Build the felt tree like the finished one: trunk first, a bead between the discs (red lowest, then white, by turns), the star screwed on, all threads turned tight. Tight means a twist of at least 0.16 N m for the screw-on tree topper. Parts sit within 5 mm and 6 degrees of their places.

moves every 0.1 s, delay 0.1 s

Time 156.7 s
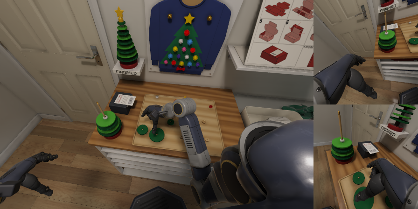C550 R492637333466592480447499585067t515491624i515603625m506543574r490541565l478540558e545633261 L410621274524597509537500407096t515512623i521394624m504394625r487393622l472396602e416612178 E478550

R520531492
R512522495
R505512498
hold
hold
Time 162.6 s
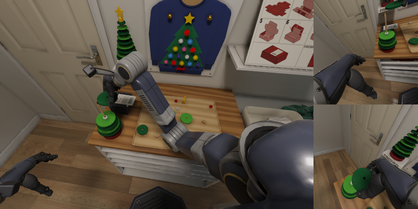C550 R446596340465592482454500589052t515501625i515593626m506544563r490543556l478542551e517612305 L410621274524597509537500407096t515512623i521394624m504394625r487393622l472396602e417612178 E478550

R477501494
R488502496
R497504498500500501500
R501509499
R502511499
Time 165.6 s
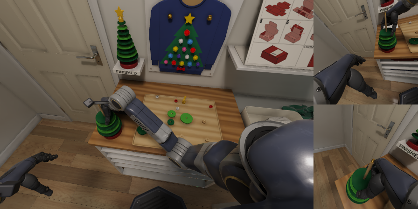C550 R438626338465592482454500589052t515501624i515592626m506544563r490543556l478542551e525623292 L410621274524597509537500407096t515512623i521394624m504394625r487393622l472396602e417612178 E478550

hold
Rt500507501i500494501
R501499499t499500500i499500500
R501498499t500498500i500501500
R501496500t500497500i500502500
R502490500t500496500i500503500
R503485500t500492499i500507499m500499503r500499502l500499501
R502489500i500507499m500500506r500497503l501497503
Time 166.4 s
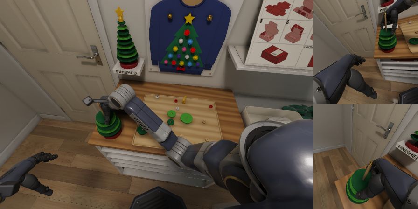C550 R438623338465592482454500589059t515496624i515596626m506544563r490543556l478542551e524623293 L410621274524597509537500407096t515512623i521394624m504394625r487393622l472396602e417612178 E478550

Rm500499507r500498506l500499504
Rt500498500m500500506r500499504l501499503
Rm500500505r500500503l501500506
Rm500500504r500500502
R504499500t500507501i500494501r500500504
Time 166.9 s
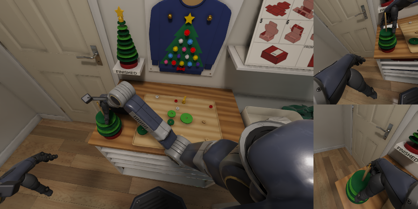C550 R438621338465592482454500589068t515490624i515603625m506544572r490540562l479539557e523622294 L410621274524597509537500407096t515512623i521394624m504394625r487393622l472396602e417612178 E478550

R512496504t500514501i500486501
R523493510t500513500i500487500
R535491515t500510500i500490500
R545491518500501500500t500510500i500490500
R551495517500505500500t500512500i500488500
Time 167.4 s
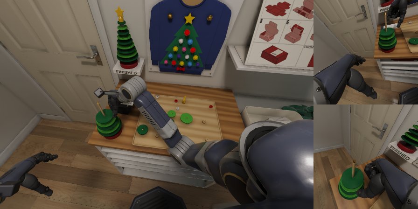C550 R450618344465592483454500589045t515505625i515587626m506543574r490540565l479540559e526623294 L410621274524597509537500407096t515512623i521394624m504394625r487393622l472396602e417612178 E478550

R552500515500508500500t500511500i500489500
R552504513500510500500t500510500i500490500
R552506512500510500500t500508500i500495500
R552507511500510500500t500502499i500494499
R552507511500510500500t501514497i502483496m500500498r500500498l500500498
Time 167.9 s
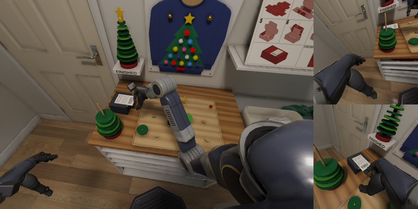C550 R478619352462592489469499595022t515521625i515572626m506543574r490540565l479540559e536628288 L410621274524597509537500407096t515512623i521394624m504394625r487393622l472396602e417612178 E478550

R552508511500510499500t500502499i500496499m500501500r500500501l500499500
R552508511499510499500t501511498i501491498m500500498r500500499l500500499
R552507511499510500500t499495501i498509502m500500501r500500501l500500501
R552507511500510500500l500500501
R552508510500510500500i499508502
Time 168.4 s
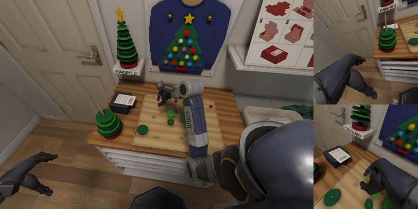C550 R507624359461592495489500599012t516527623i516565625m506543573r490540565l479539559e542631281 L410621274524597509537500407096t515512623i521394624m504394625r487393622l472396602e416612178 E478550

R552507510500510500500
R551507511500510499500i500501500
R551508511500510499500
R552508511501509500500
R552507511501509500500
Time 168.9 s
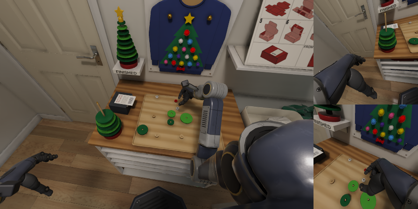C550 R535628365461592503508500600019t515523624i515571625m506544574r490540566l479539560e545631279 L410621274524597509537500407096t515512623i521394624m504394625r487393622l472396602e416612178 E478550

R551507511500510500500e510497507
R551507511500511499500
R551508511500510499500
R551509510500510500500
R550512510500511500500
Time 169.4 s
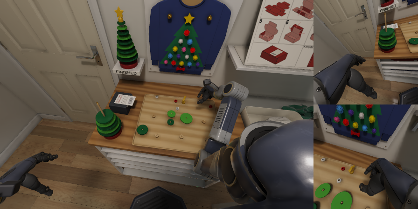C550 R563633372462592510526500597019t515523624i515571625m506543574r490540566l479539560e550630283 L409621274524597509537500407096t515512623i521394624m504394625r487393622l472396602e416612178 E478550

R547518510500511500500
R542527509501507499500
R535533507501503499500
R523531504
R512524502
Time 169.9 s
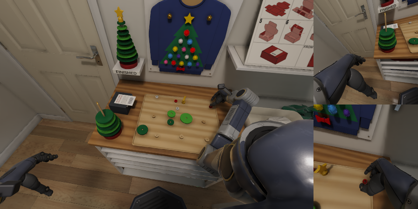C550 R586647377463592515538500592019t515523624i515571625m506544574r490540566l479539560e554628287 L409621274524597509537500407096t515512623i521394624m504394625r487393622l472396602e416612178 E478550

R505513500
hold
hold
R499499499
hold
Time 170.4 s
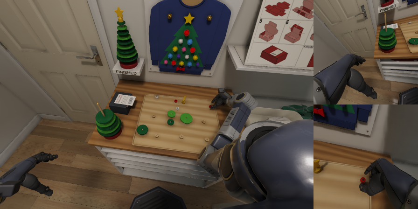C550 R588652378464592515538500592019t515523624i515571625m506543574r490540566l479539560e554628287 L409621274524597509537500407096t515512623i521394624m504394625r487393622l472396602e416612178 E478550

hold
hold
R501502501
R501506502
R501512502
R500515500
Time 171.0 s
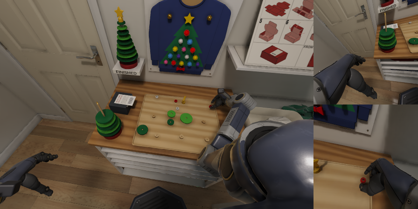C550 R588654379464592515538500592019t515523624i515571625m506543574r490540566l479539560e554628287 L409621274524597509537500407096t515512623i521394624m504394625r487393622l472396602e416612178 E478550

R500510499
hold
hold
Rt500503500i500496500
R501500499t500504500i500495500
Rt500504500i500495500
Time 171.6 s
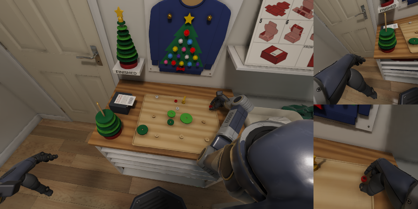C550 R588657379464592515538500592019t515523624i515570625m506543574r490540566l479539560e554628286 L409621274524597509537500407096t515512623i521394624m504394625r487393622l472396602e416612178 E478550

Rt500503500i500494500
Rt500503500i500495500
Rt500503500i500494500
Rt500503500i501494500
Rt500501500i500497499
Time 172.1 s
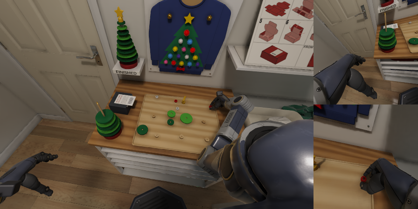C550 R589658379464592515538500592010t515528624i515562626m506543574r490540566l479539560e554628286 L409621274524597509537500407096t515512623i521394624m504394625r487393622l472396602e416612178 E478550

Rt501505499i501494498m500500498r500500499l500500498
Rt501507498i501494497m500500497r500500497l501500497
Rt501509498i501493498m500500497
R500499499m500500497r500500497l501501497
R500495499m500500497r500500497
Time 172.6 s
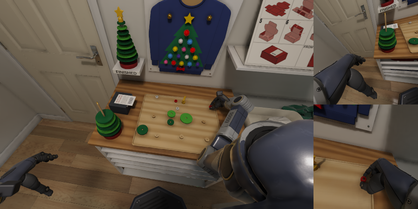C550 R589657379464592515538500592008t515529624i516560625m506544571r490540563l479539557e554628286 L409621274524597509537500407096t515512623i521394624m504394625r487393622l472396602e416612178 E478550

R499489499i501492498m500500497l500500498
R496474498m500500497r500500497l500500498
R492461497
R483456495500499500500m500500497r500501498l500501498
R473458492500496500500
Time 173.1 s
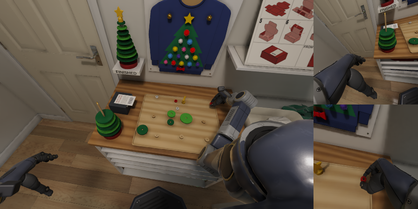C550 R587647378464592516538499592008t515529624i515560626m507544567r491540559l479540554e554628287 L409621274524597509537500407096t515512623i521394624m504394625r487393622l472396602e416612178 E478550

R464466489499493500500
R457475488499491500500m500501499r499501499l500501499
R453481487500490501500
R452484486500490501500
R452485486500490501500
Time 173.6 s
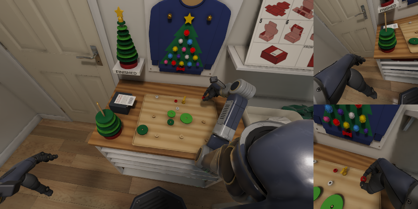C550 R566630373463592511526500596009t515529624i515560626m507545565r490541558l478541552e551629286 L409621274524597509537500407096t515512623i521394624m504394625r487393622l472396602e416612178 E478550

R452485487500490500500
R452485487500490500500
R452485487500490501500
R452485486500491501500
R452485486499491500500
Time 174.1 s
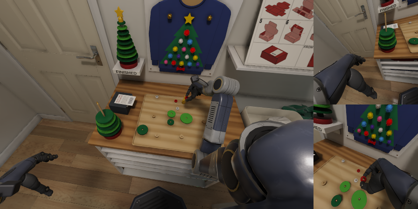C550 R539622365461592504508499600009t515529624i515560626m507545565r490541557l478541552e547630284 L410621274524597509537500407096t515512623i521394624m504394625r487393622l472396602e416612178 E478550

R452485487499490500500
R452484487500490501500
R452484486500490501500
R453485487500491500500
R453485487500491500500
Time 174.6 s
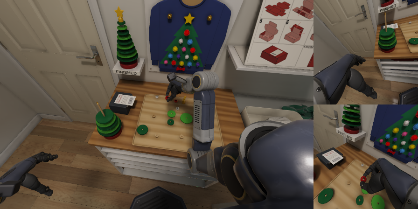C550 R512614358461592496490500599009t515529624i515560626m507545565r490541557l478541552e543628288 L410621274524597509537500407096t515512623i521394624m504394625r487393622l472396602e417612178 E478550

R452484487500490501500
R452484486500490501500
R452485486500491500500e487490517
R452485487500491500500
R453485487500490501500
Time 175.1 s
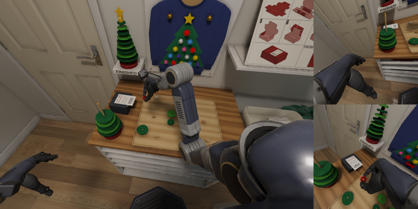C550 R485605350463592489472500596009t515529624i515560626m507545565r490541557l478541552e536624297 L410621274524597509537500407096t515512623i521394624m504394625r487393622l472396602e417612178 E478550

R453485486500490501500
R452485486500491501500
R452486487500493501500
R455488487500495500500
R464492489
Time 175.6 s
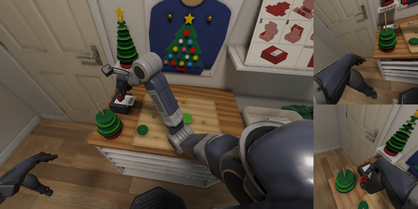C550 R458598343465592483456500590009t515529624i515560626m507545565r490541557l478541552e523615305 L410621274524597509537500407096t515512623i521394624m504394625r487393622l472396602e417612178 E478550

R475495492
R489497496501500501500
hold
hold
hold
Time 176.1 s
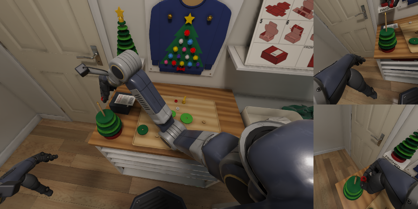C550 R446595340466592482454500589009t515529624i515560626m507545565r490541557l478541552e517611306 L410621274524597509537500407096t515512623i521394624m504394625r487393622l472396602e417612178 E478550

hold
hold
hold
hold
R488501497
R476502496
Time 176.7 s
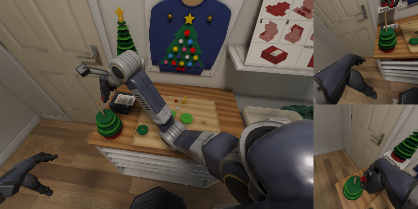C550 R445595340465592482454500589009t515529624i515560626m507545565r490541557l478541552e517612306 L410621274524597509537500407096t515512623i521394624m504394625r487393622l472396602e417612178 E478550

R481502496
R492503498
R498507499
R502510499
R502510499
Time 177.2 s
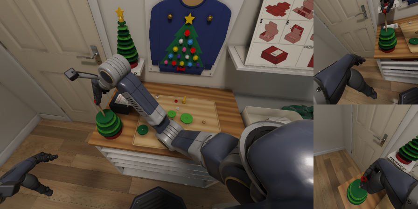C550 R438598339466592482454500589009t515529624i515560626m507545565r490541557l478541552e514611305 L410621274524597509537500407096t515512623i521394624m504394625r487393622l472396602e417612178 E478550

R501507500
R501504500
hold
hold
R502499499
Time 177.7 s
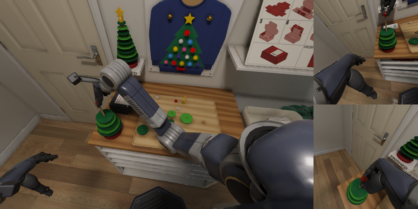C550 R438601339466592482454500589008t515529624i516560626m507545565r490541557l478541552e516613303 L410621274524597509537500407096t515512623i521394624m504394625r487393622l472396602e417612178 E478550

R502500499
R502507499
R502516499
R502525500
R502532500
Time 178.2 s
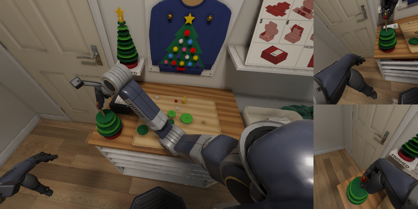C550 R438606339465592482454500589008t515529624i515560626m507545565r490541557l478541552e517615302 L410621274524597509537500407096t515512623i521394624m504394625r487393622l472396602e417612178 E478550

R502533499
R502530499
R502522500
R502513500
R502505500
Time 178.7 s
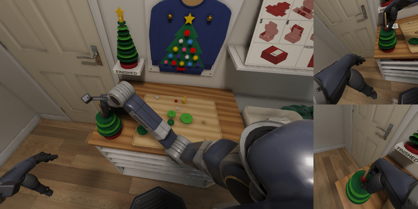C550 R438622339466592482454500589008t516529624i515560626m507545565r490541557l478541552e524622294 L410621274524597509537500407096t515512623i521394624m504394625r487393622l472396602e417612178 E478550

hold
hold
Rt500505499i501495499r500501500
R501499500t500502500i500498500
R502498500t500499500i500501500r500499500
R505496501t500498500i500502500r500499500
